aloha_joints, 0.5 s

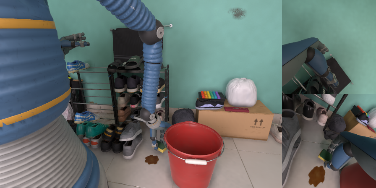R joints 61 25 20 69 8 40 -13, 506 -471 70, -7 0 -100, 88 -46 -6, 45, tips 27 36 198, 37 107 200, 7 106 199, -22 108 194. L joints 80 33 48 115 -52 92 30, 657 56 743, 59 -79 14, -75 -61 -28, 154, tips 26 17 196, 37 -167 199, 7 -168 200, -22 -169 194. Torso joints 6. Camera -374 -609 771, 90 25 -36, 25 -97 -6
[1.392, 0.576, 0.836, 2.004, -0.916, 1.614, 0.515, 1.00, 0.026, 0.017, 0.196, 0.037, -0.167, 0.199, 0.007, -0.168, 0.200, -0.022, -0.169, 0.194, 1.066, 0.431, 0.344, 1.202, 0.135, 0.690, -0.226, 0.29, 0.027, 0.036, 0.198, 0.037, 0.107, 0.200, 0.007, 0.106, 0.199, -0.022, 0.108, 0.194, 0.006]

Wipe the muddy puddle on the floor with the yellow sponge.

[1.392, 0.576, 0.836, 2.004, -0.915, 1.614, 0.515, 1.00, 0.026, 0.017, 0.196, 0.037, -0.167, 0.199, 0.007, -0.168, 0.200, -0.022, -0.169, 0.194, 1.061, 0.433, 0.346, 1.198, 0.127, 0.687, -0.221, 0.20, 0.027, 0.038, 0.198, 0.037, 0.105, 0.199, 0.007, 0.105, 0.199, -0.022, 0.107, 0.194, 0.006]
